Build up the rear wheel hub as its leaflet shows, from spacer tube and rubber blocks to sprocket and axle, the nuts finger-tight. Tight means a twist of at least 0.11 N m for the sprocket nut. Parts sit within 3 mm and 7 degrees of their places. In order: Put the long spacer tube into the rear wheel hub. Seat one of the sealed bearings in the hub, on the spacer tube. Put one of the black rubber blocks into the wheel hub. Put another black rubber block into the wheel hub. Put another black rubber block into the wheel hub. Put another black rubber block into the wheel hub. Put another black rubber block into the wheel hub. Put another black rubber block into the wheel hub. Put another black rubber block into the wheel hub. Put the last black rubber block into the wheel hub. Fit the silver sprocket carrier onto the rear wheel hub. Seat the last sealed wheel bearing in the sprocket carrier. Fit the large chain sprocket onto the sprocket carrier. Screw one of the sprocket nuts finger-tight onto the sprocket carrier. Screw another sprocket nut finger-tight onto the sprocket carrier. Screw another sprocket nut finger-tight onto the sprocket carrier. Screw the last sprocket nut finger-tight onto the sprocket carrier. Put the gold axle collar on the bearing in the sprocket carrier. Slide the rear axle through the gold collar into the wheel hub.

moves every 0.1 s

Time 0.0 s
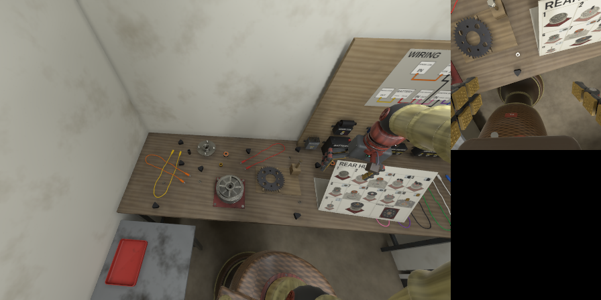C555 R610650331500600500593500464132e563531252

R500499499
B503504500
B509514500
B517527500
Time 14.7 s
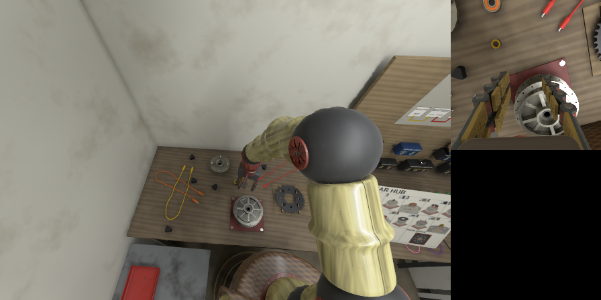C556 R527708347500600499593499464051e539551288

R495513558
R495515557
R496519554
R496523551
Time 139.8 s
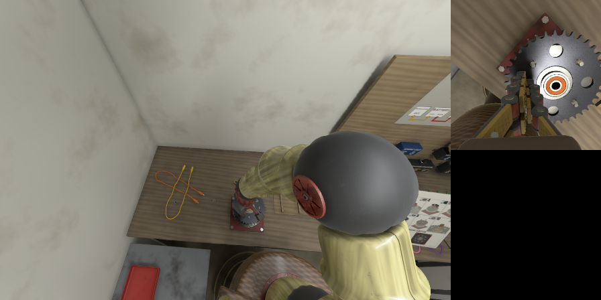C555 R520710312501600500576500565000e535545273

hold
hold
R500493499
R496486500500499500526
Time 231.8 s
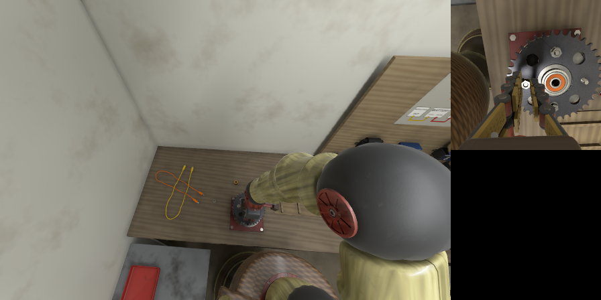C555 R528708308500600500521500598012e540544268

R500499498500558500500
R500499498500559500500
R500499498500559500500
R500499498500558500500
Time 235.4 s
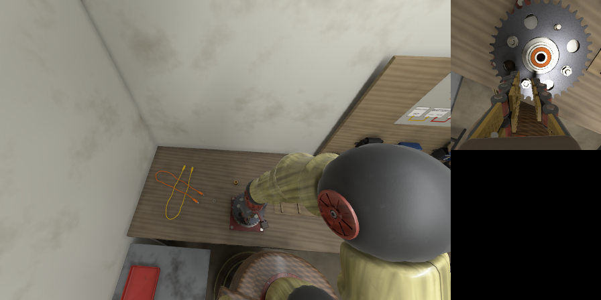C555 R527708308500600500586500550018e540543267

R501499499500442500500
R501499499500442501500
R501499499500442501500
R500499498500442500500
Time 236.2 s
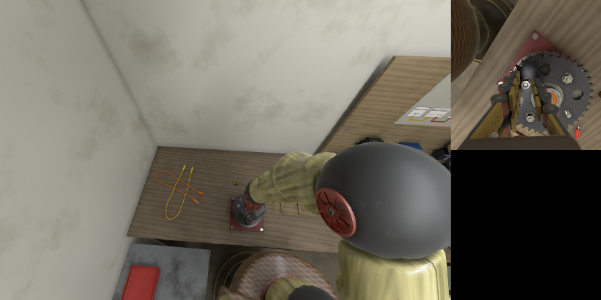C555 R527708308500600500435500576018e540544268

R501499499500442501500
R500499499500443500482
R500499498501450500500
R500498498501461501500
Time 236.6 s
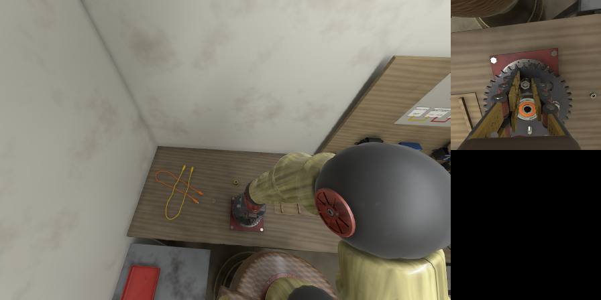C555 R527708308500600500400500508017e539544268

R501498499500478501500
R501498499500492500500
hold
hold
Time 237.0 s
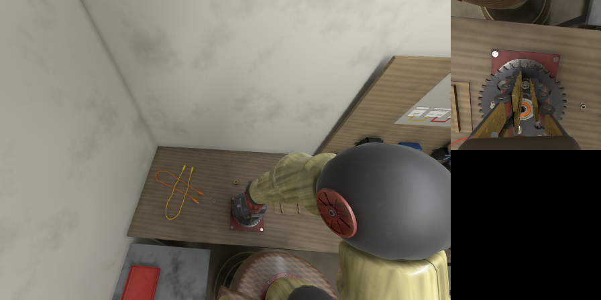C555 R527708308500600500400500495012e540544268

hold
hold
R501499499500516500500
R501499499500533500500
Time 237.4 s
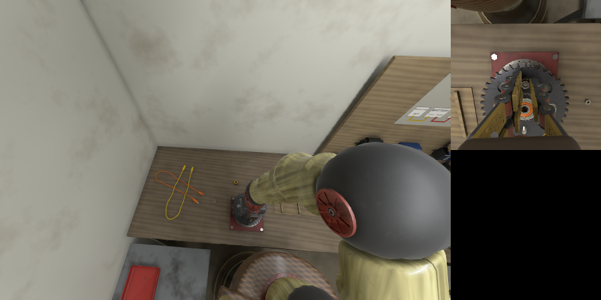C555 R527708308500600500401500512011e540544268

R501499499500546500500
R501499499500554500500
R501499499500558499500
R501499499500559499500
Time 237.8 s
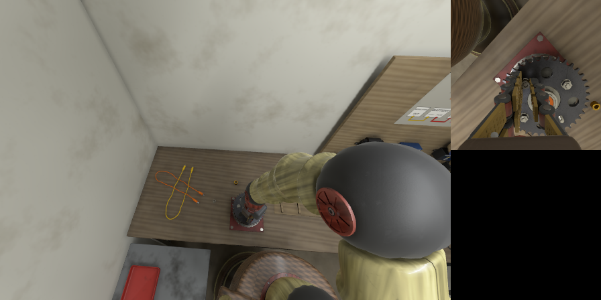C555 R527708308500600500440500580011e540544268

R501499498500559499500
R500499498500559500500
R500499498500558500500
R500499498500558500500
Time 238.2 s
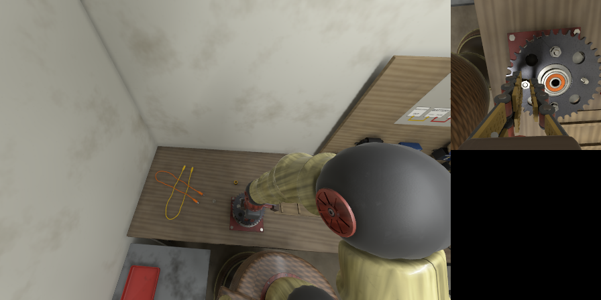C555 R527708308500600500522500597011e539544268

R500499498500559500500
R500499498500559500500
R500499498500559500500
R500499498500559500500
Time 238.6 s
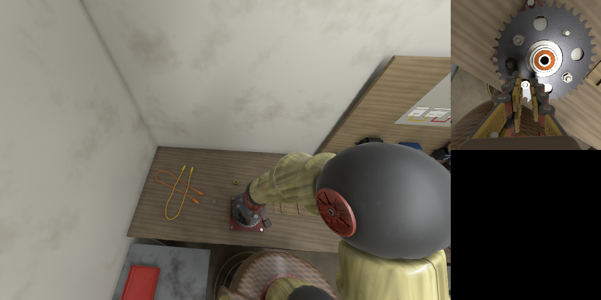C555 R527708308500600500590500544011e539544268

R500499498500559500500
R499499498500557500510
R499499499500550500507
R499499499500540500500
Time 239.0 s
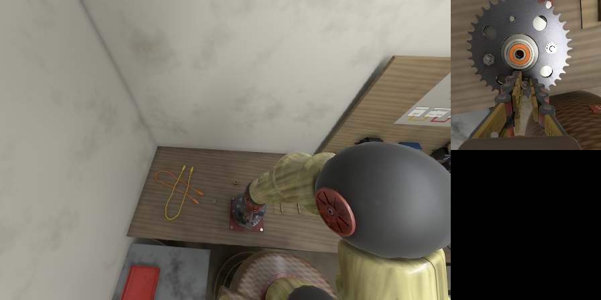C555 R527709308500600500595500468011e539544268

R499499499500523500500
R499499499500505500500
R500499499500485501500
R501498499500468501500
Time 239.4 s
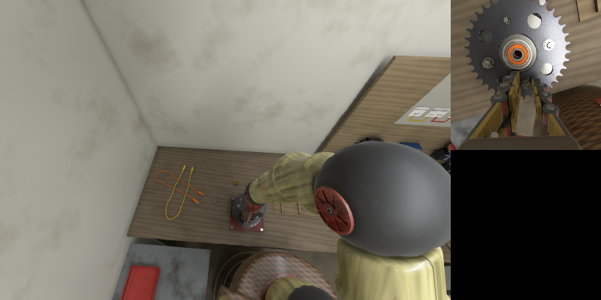C555 R527709308500600500596500471019e540544268

R502498499500455500500
R501498499500446500500
R500499499500442501500
R500499499500441501500
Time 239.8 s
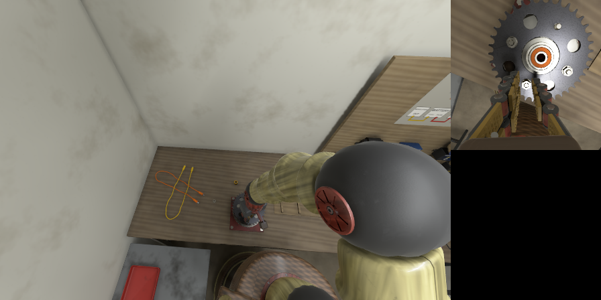C555 R527709308500600500587500548019e540544268

R501498499500441500500
R501498499500441500500
R501498499500442500500
R500499498500442501500
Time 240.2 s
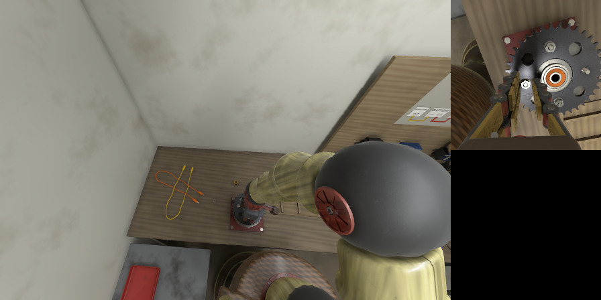C555 R527708308500600500519500598019e539544268

R500499498500441501500
R501499499500441500500
R501498499501441500500
R500498499500442501500
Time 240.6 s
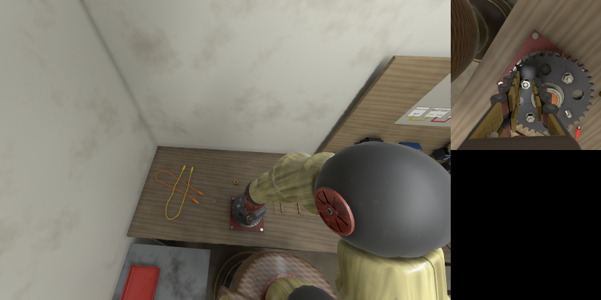C555 R527709308500600500436500577019e539544268

R500498499500442501500
R501499499500443500481
R501499498500450500500
R500498498500460501500
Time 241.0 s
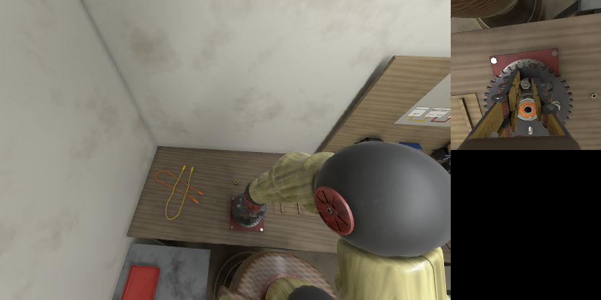C555 R527709308500600500400500509016e539544268

R501498499500477501500
R501499499500492500500
hold
hold
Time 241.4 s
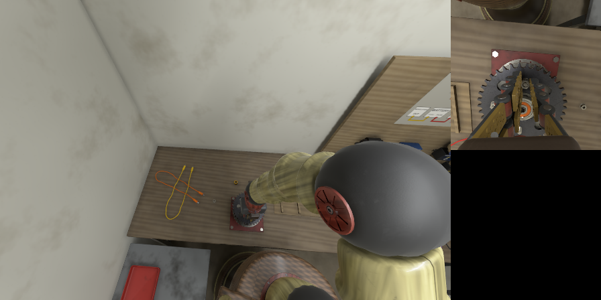C555 R527709308500600500400500495012e539544268

hold
hold
R501499499501516500500
R501499499501533500500
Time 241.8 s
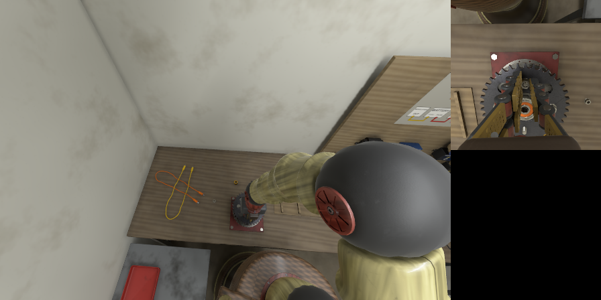C555 R527709308500600500401500512011e540544268

R501499499500546500500
R501499499500554499500
R500499499500558499500
R500499498500559500500
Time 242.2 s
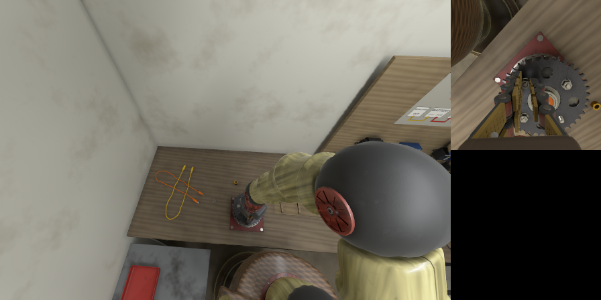C555 R527709308500600500440500580011e539544268

R500499498500559500500
R500499498500558500500
R500499498500558500500
R500499498500559500500
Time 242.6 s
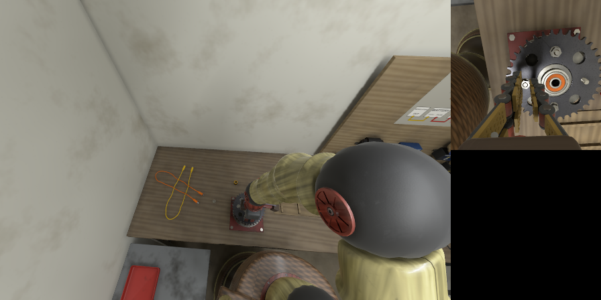C555 R527709308500600500523500597011e539544268

R500499498500559500500
R500499498500559500500
R500499498500559500500
R499499499500559500500
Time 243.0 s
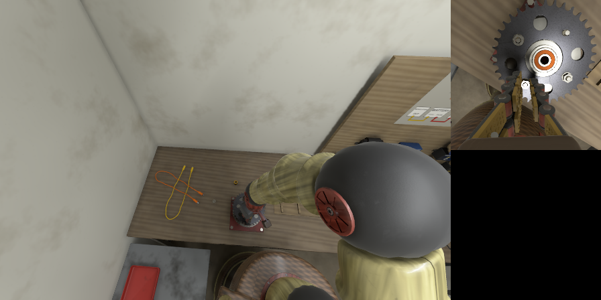C555 R527709308500600500590500544011e539544268

R499499499500558500500
R499499499500557500510
R499499499500550500507
R499499499500540500500
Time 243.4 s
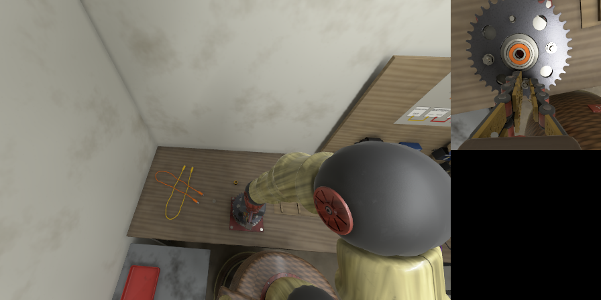C555 R527709308501600500595499468013e539544268

R499498499500523501500
R500498499501505501500
R502498499501485500500
R502499498500468500500
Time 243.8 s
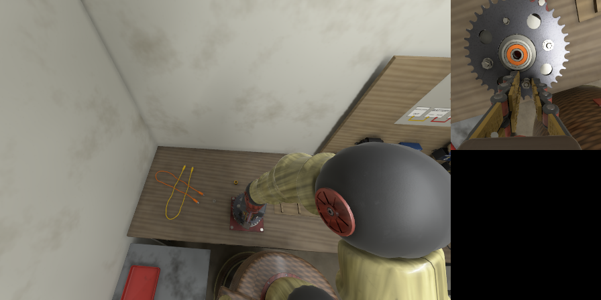C555 R528709308500600500596500471018e540544268

R501499499500455500500
R500499499500446501500
R500498499500442501500
R501498499500441500500
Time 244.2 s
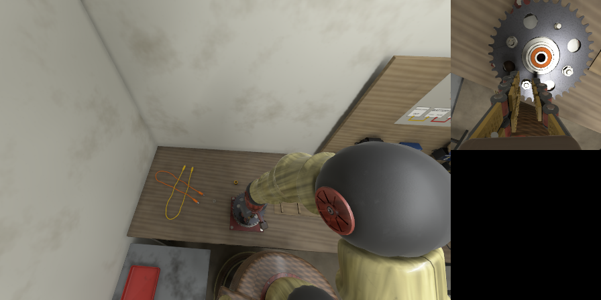C555 R527709308500600500587500548018e540544268

R501498499500441500500
R500499499500441500500
R500499499500442500500
R501499499500442500500
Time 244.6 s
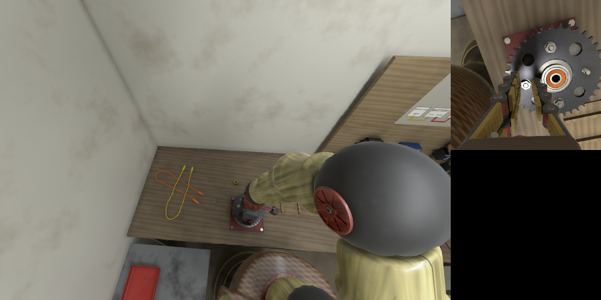C555 R527709308500600500519500598018e539544268

R501498499500441501500
R501498498500441501500
R500498498500441500500
R500499499500441500500
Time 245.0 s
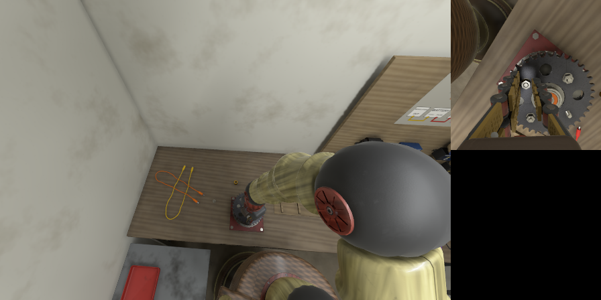C555 R527709308500600500436500577019e539544268

R500499499500442501500
R501499499500443501481
R501498499500450500500
R501498499500460500500
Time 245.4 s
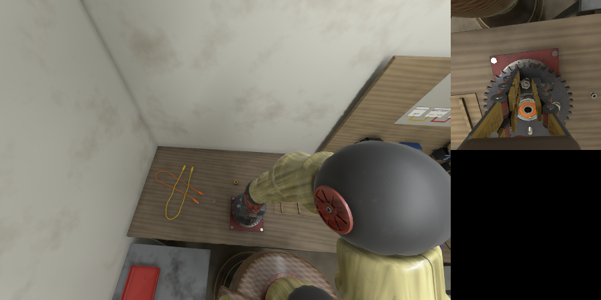C555 R527709308500600500400501509018e539544268

R500498498500477501500
hold
hold
hold
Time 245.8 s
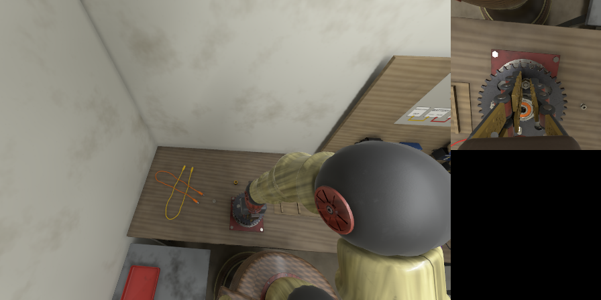C555 R527709308500600500400500495012e539544268

hold
hold
R501498499501516500500
R501498499501533500500
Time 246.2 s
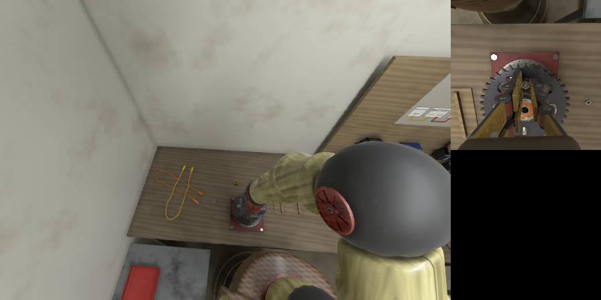C555 R527709308500600500401500512011e540544268

R501498499500546499500
R501498499500554499500
R500498499500558500500
R500498499500559500500
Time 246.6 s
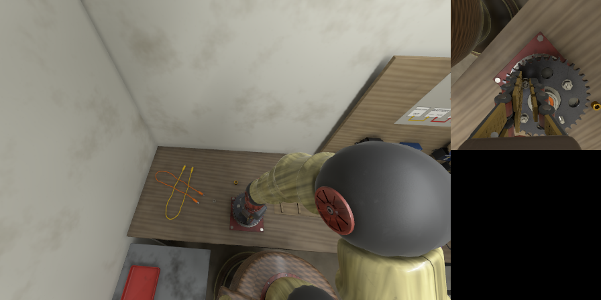C555 R527709308500600500440500580011e540544268

R500498499500558499500
R500498499500558499500
R500498498500559500500
R500498498500559500500
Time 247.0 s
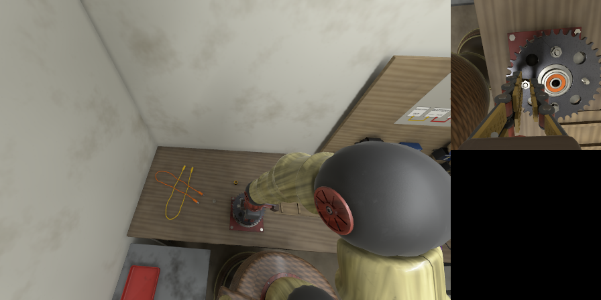C555 R527709308500600500523500597011e539544268

R500498498500559500500
R500498498500559500500
R500498498500559500500
R500498499500559500500
